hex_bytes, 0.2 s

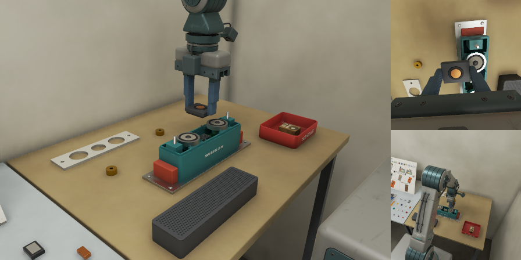R 17 237 660, 0 100 1, 77 1 -64, 52. Camera 1138, 1 41 91, 100 -2 0

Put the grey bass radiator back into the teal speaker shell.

6B596C79280E80881A9A6
